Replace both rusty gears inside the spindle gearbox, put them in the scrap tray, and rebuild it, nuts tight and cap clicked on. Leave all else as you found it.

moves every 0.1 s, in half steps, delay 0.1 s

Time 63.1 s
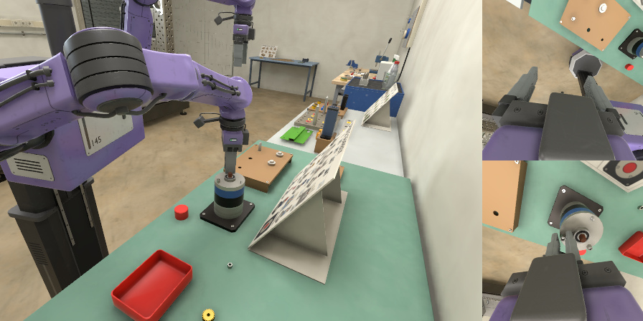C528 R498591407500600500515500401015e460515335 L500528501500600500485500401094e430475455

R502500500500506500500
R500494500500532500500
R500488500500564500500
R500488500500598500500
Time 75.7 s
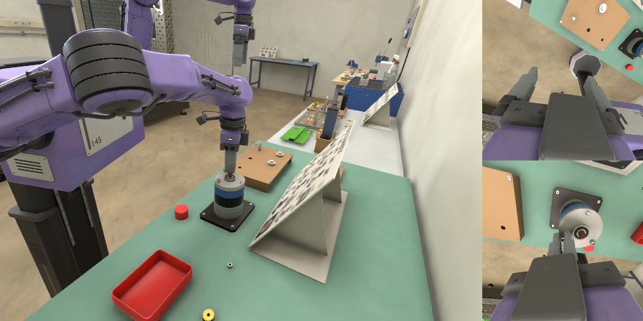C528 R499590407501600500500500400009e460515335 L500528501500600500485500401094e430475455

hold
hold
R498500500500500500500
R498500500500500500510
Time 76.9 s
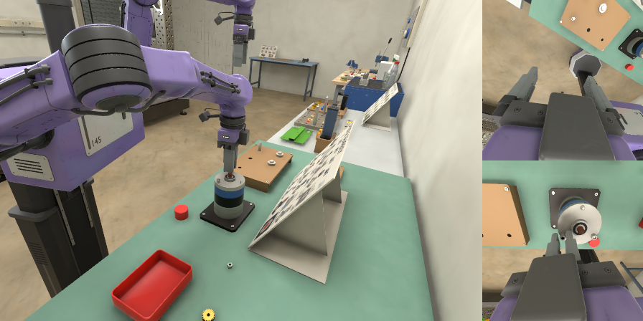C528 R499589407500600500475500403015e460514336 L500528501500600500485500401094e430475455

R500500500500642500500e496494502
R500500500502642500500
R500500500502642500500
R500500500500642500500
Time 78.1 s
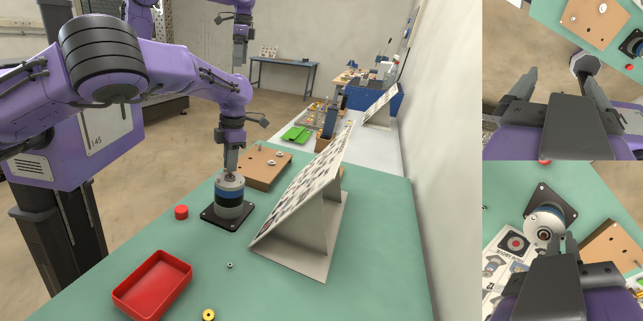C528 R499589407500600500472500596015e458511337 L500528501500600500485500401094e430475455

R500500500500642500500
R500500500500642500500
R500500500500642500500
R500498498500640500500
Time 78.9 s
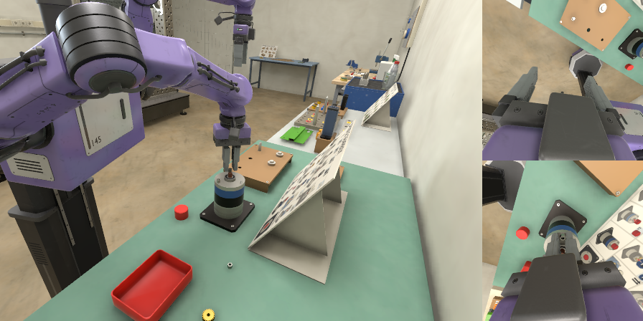C528 R499589407500600500598500518015e457508339 L500528501500600500485500401094e430475455

R500506500500582500500
R500504500500542500485
hold
hold
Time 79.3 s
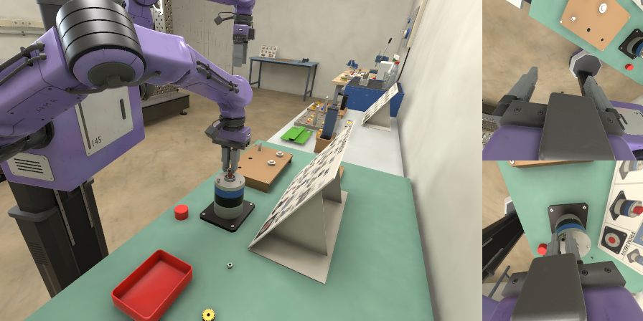C528 R499590407500600500593499464013e456507340 L500528501500600500485500401094e430475455

hold
R498502500502492502500
R498502500500454500500
R498502500500408500500
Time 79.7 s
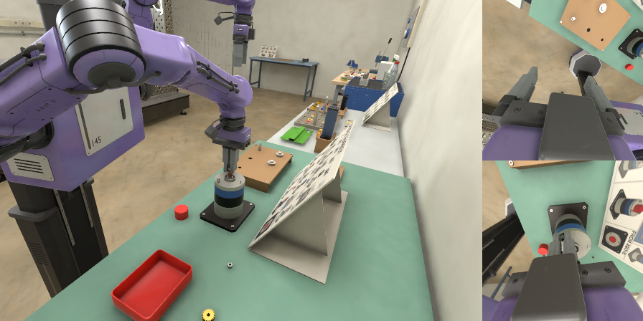C528 R499590407500600500594500465009e456507340 L500528501500600500485500401094e430475455

R498500500500374500500
R500500500500362500500
R500500500500358500500
R500500500500358500500e504508496
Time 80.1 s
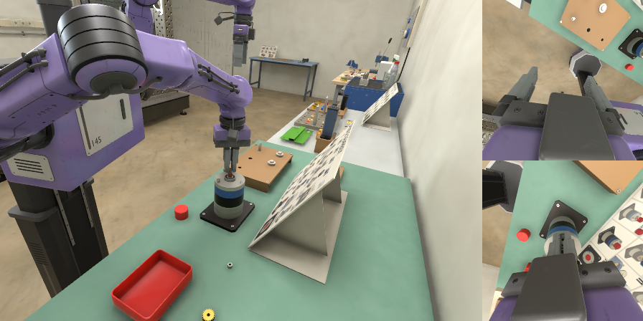C528 R499590407500600500594500535009e457509339 L500528501500600500485500401094e430475455

R500500500500358500500
R500500500500358500500
R500500500500358500500
R500500500500356500500
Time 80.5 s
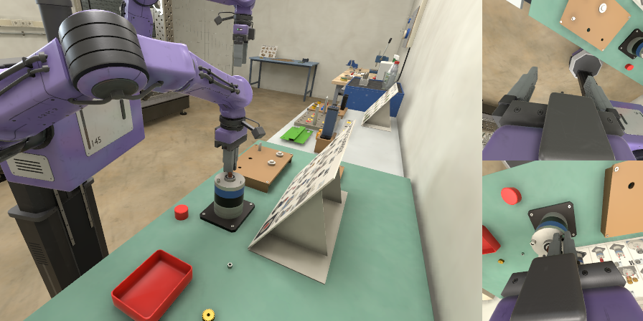C528 R499590407500600500537500593009e458510338 L500528501500600500485500401094e430475455

R500500500500356500500
R500500500500356500500
R500500500500358500500e502504498
R500500502502358500500
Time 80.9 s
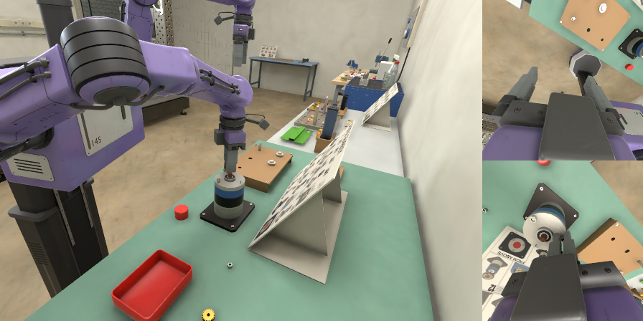C528 R499590407500600500454500589009e459512337 L500528501500600500485500401094e430475455

R500500502502358500500
R500500502502358500500
R500500502500358500500
R500500502500358500500
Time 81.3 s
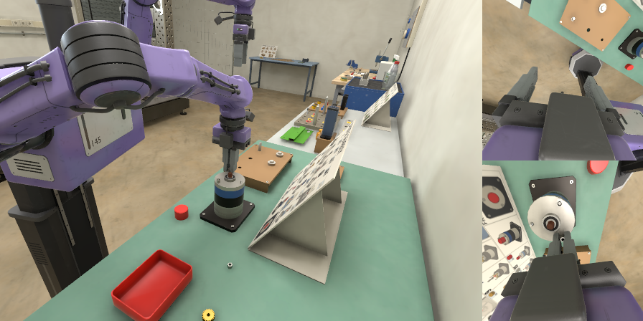C528 R499590407500600500403500525009e459513336 L500528501500600500485500401094e430475455

R500500502500358500500
R500500502500358500500e500500500
R498500502500358500500
R498500502500356500500
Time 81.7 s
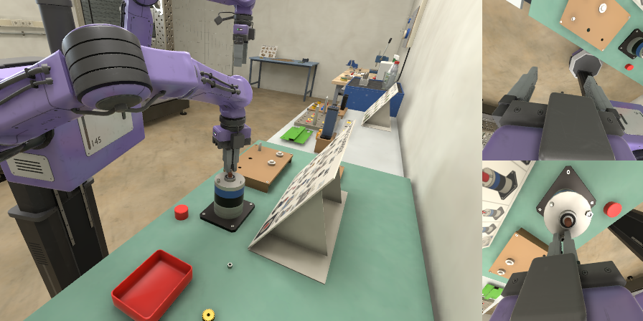C528 R499590407500600500417500445009e460514336 L500528501500600500485500401094e430475455

R498500502500356500500
R498500502500364502500
R498498502500404502500
R498494500
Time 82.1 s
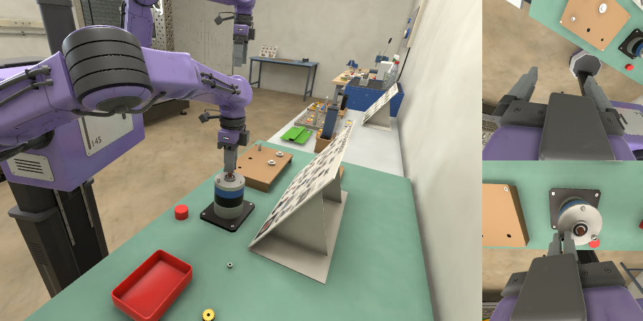C528 R499590407500600500484500401009e460514336 L500528501500600500485500401094e430475455

hold
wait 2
R500500500500500500500
hold
R500500500
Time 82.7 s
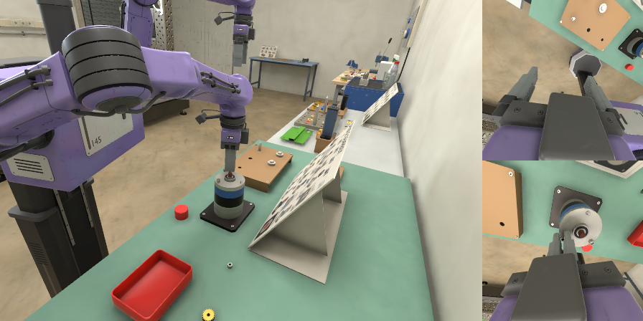C528 R499589407500600500497500400009e460514335 L500528501500600500485500401094e430475455

R498486498500504500500
R496460492500508500500
R491446468500534500500
R479454432500570500500
R470474399500604500500e458470411
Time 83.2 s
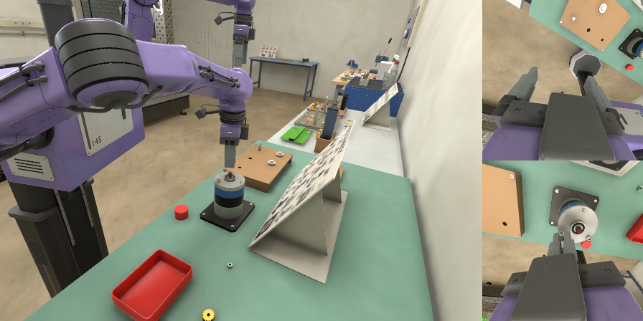C528 R498584406500600500491500400009e458512334 L500528501500600500485500401094e430475455

R464492381500622500500e450478397
R464512379500626502500e448488399
R464536383500622502500
R466556389500616502500
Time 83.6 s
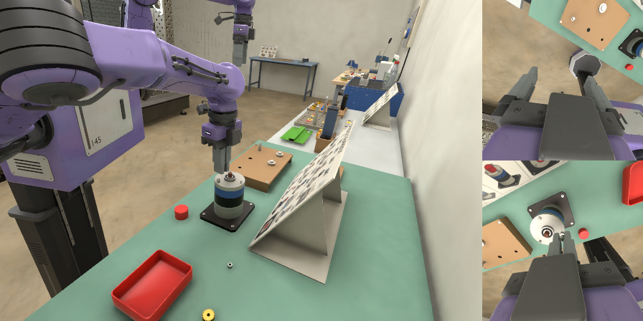C528 R493582387501600501432501427009e450508317 L500528501500600500485500401094e430475455

R468572395500612502500
R470578397500608502500
R468580399500606502500
R470584405498600500500
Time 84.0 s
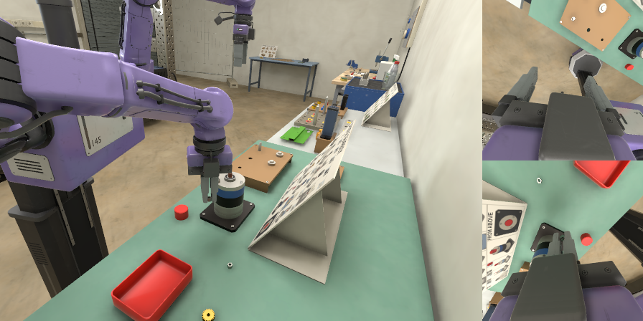C528 R488592369500600501401500485009e443512302 L500528501500600500485500401094e430475455

R474592415498590500500
R479596438498568500500
R489596464500540500500
R494584486
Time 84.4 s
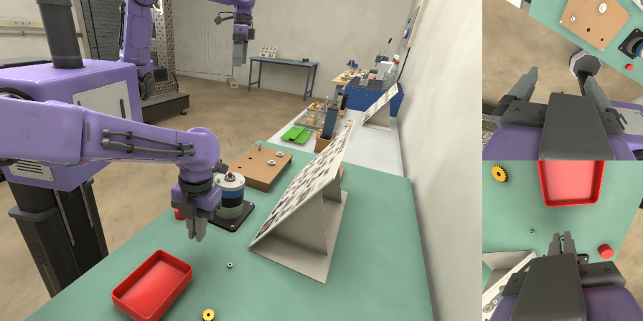C528 R483608354500600500408500538009e438519292 L500528501500600500485500401094e430475455

R498564496
R500540500
hold
R500506500
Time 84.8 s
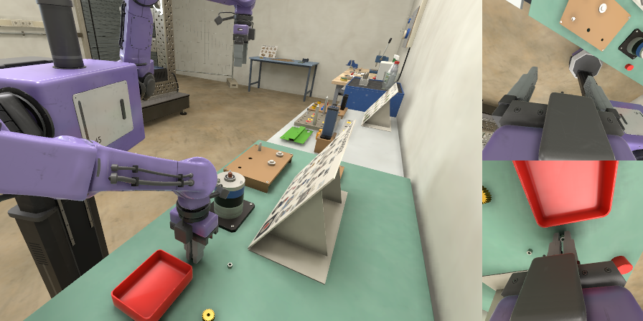C528 R483620352500600500411500545009e440524292 L500528501500600500485500401094e430475455

hold
hold
R500504500500500500513
hold
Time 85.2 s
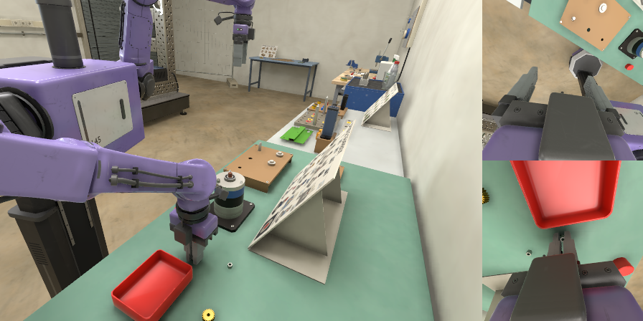C528 R483620352500600500411500545009e440524292 L500528501500600500485500401094e430475455

hold
hold
R500492500
R500468500
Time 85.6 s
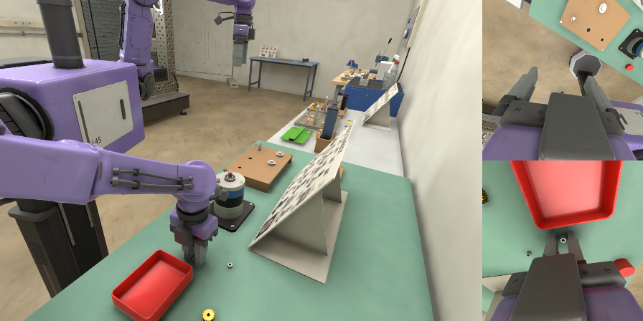C528 R483621352500600500411500545022e440525292 L500528501500600500485500401094e430475455

R500438504500502500500
R504408520500508500500
R507394540500514502494
R515394566500524502500
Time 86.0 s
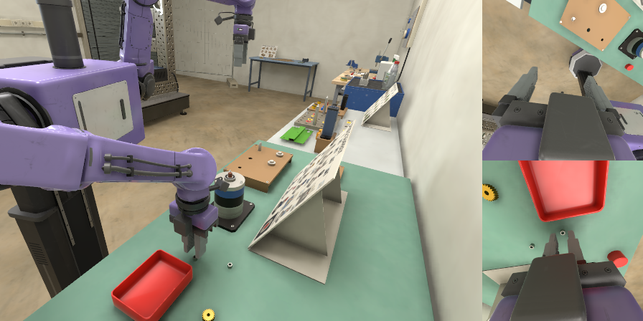C528 R483615353501600500411500546022e438521292 L500528501500600500485500401094e430475455

R520404588500532502500
R522414602500538500500
R524416607500540500500
R524420609500540500500
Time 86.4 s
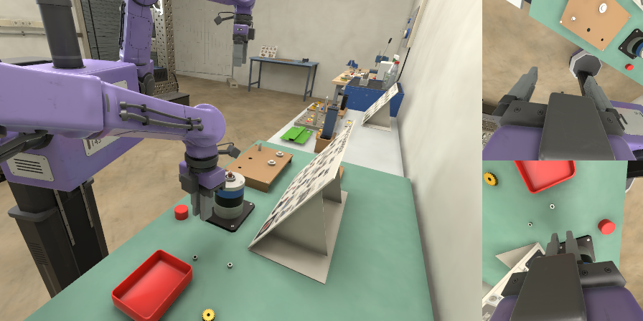C528 R486595366500600500420500561016e442513300 L500528501500600500485500401094e430475455

R524428611500540500500
R522456606500538500500
R520484594502534500500
R513512564502524500500
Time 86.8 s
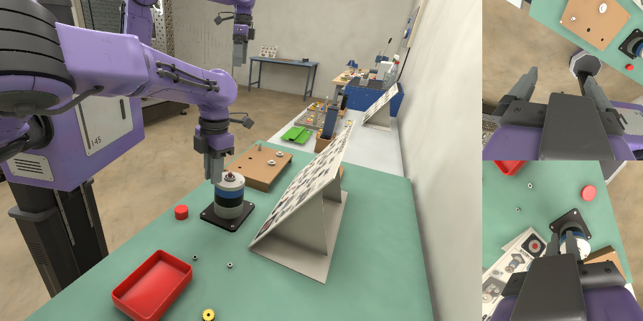C528 R490583385500600500437500578016e449508314 L500528501500600500485500401094e430475455

R507526532
R502524508
R500514500
hold
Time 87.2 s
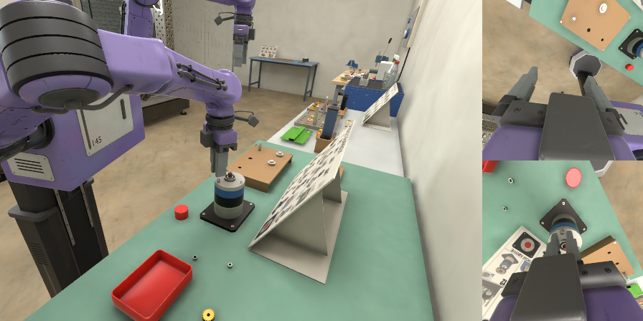C528 R491586393500600500446500584016e453510321 L500528501500600500485500401094e430475455

hold
hold
R500518500
R500534498
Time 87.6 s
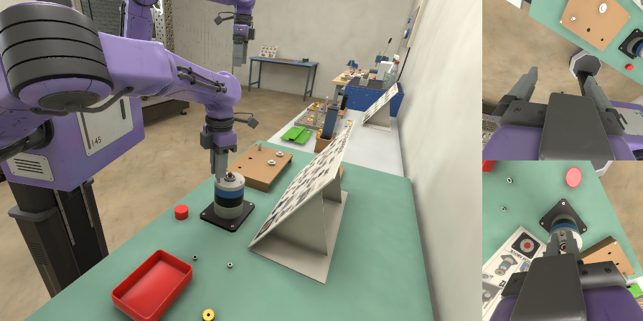C528 R491586393500600500446500584016e454510321 L500528501500600500485500401094e430475455

R500534498
R500520500500500500484
R500506500
hold
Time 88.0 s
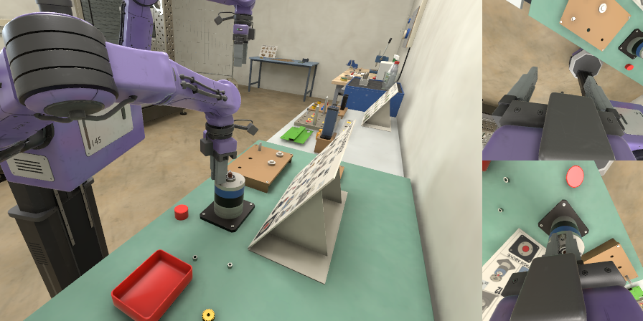C528 R492591393500600500445500584016e455512321 L500528501500600500485500401094e430475455

hold
hold
Re496486510
Re490472518
R500502500500490500500e488468520
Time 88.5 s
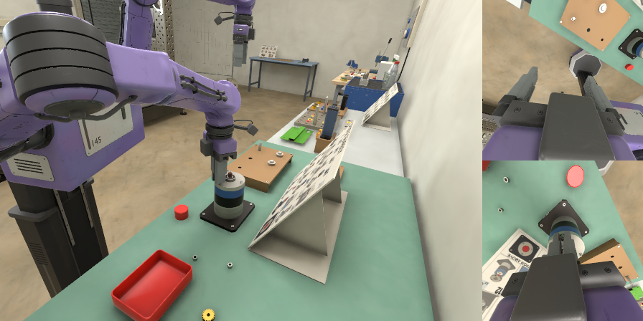C528 R492591393500600500446500584009e455511322 L500528501500600500485500401094e430475455

R500502500500452500500e492480514
R500502500500408500500
R500502500500378500500
R500502500500366500500
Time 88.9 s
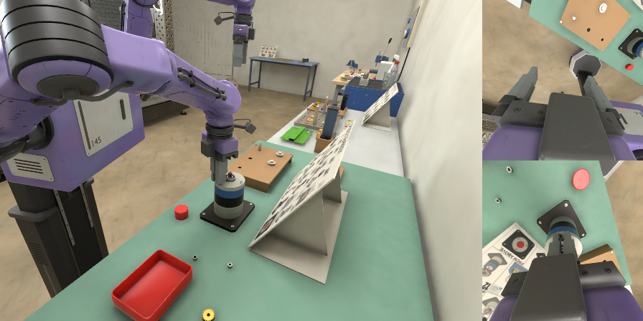C528 R492591393500600500428500569009e453507324 L500528501500600500485500401094e430475455

R500502500500364500500
R500502500500362500500
R500502500500362500500
R500502500500362500500
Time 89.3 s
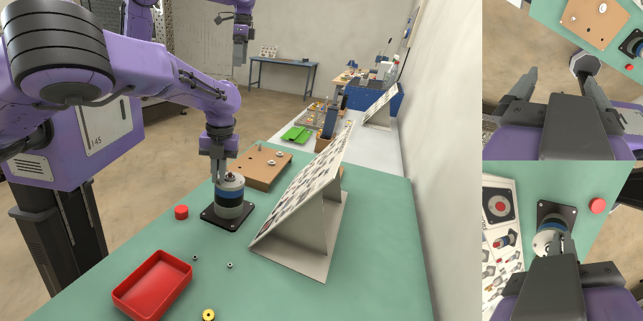C528 R492591393500600500400500498009e454509323 L500528501500600500485500401094e430475455

R500502500500362500500
R500502500500362500500e502502498
R500502500500362500500
R500502500500364500500
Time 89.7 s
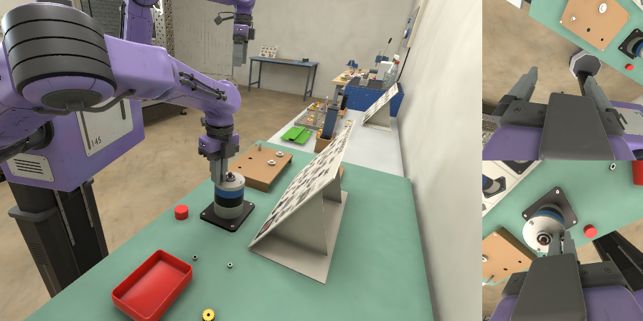C528 R492591393500600500433500426009e454510322 L500528501500600500485500401094e430475455

R500502500500364500500
R500502500500368500500
R500502500500388500500
R500502500500410500500
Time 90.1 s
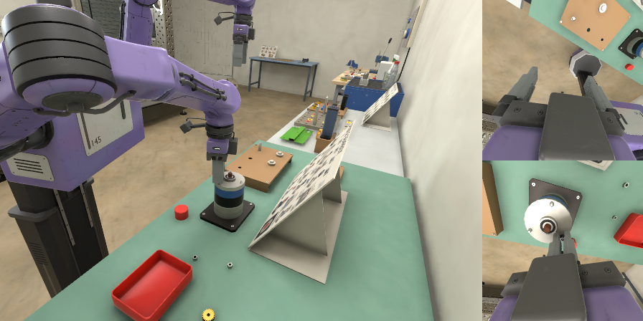C528 R492591393500600500506500400009e454510322 L500528501500600500485500401094e430475455

R500502502500426500500
R498502502500438498500e512542478
R498500502500458496500e515556468
hold
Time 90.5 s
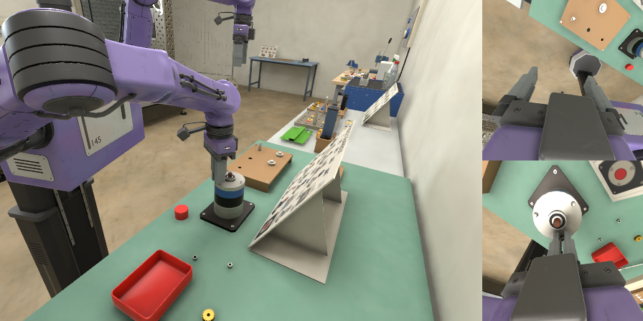C528 R492591393501600500552500415009e455512321 L500528501500600500485500401094e430475455

hold
hold
hold
hold
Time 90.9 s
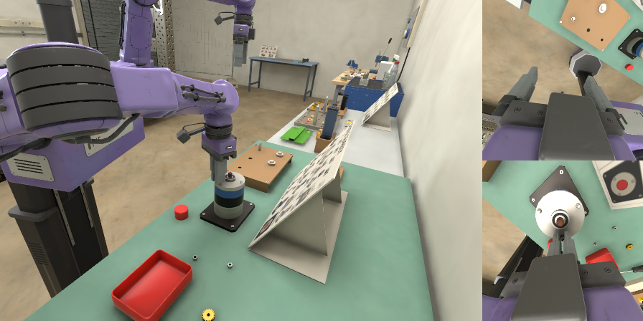C528 R492591393502600500560499420009e456518318 L500528501500600500485500401094e430475455

R498500502500500500510
R498500502500500500506
hold
hold
